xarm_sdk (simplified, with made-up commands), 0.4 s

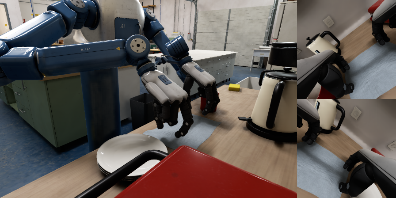R 677 -281 53, 0 0 -100, 100 4 0, 55, tips 21 28 177, 34 104 178, 9 105 178, -14 58 94, -30 56 85. L 665 -61 54, 1 1 -100, -100 -4 -1, 54, tips 21 -29 177, 34 -104 178, 9 -104 178, -14 -57 94, -30 -56 84. Camera 989 -747 344, -62 71 -32, 75 66 0
right.set_servo_cartesian([676.9, -280.8, 52.9, 179.7, -0.2, 92.4])
right.set_gripper_position(345)
right.move_thumb(21.2, 27.9, 176.8)
right.move_index(33.7, 104.2, 178.0)
right.move_middle(9.2, 104.7, 177.9)
right.move_ring(-14.2, 57.6, 93.8)
right.move_little(-30.5, 55.6, 84.5)
left.set_servo_cartesian([665.0, -61.1, 53.9, -179.4, 0.5, -87.5])
left.set_gripper_position(338)
left.move_thumb(20.8, -28.7, 176.8)
left.move_index(33.8, -104.2, 177.8)
left.move_middle(8.6, -104.4, 178.1)
left.move_ring(-14.0, -57.1, 94.0)
left.move_little(-30.4, -55.6, 84.4)

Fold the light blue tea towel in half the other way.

right.set_servo_cartesian([677.1, -281.1, 52.3, 180.0, 0.0, 92.6])
right.set_gripper_position(344)
right.move_thumb(21.3, 28.0, 176.8)
right.move_index(33.7, 104.0, 177.9)
right.move_middle(9.0, 105.2, 177.9)
right.move_little(-29.6, 55.6, 84.1)
left.set_servo_cartesian([665.0, -61.1, 53.8, -179.2, 0.5, -87.5])
left.move_thumb(21.0, -29.3, 176.8)
left.move_index(33.8, -103.6, 177.8)
left.move_middle(8.6, -104.0, 178.1)
left.move_ring(-14.0, -57.1, 94.3)
left.move_little(-30.2, -55.6, 84.7)
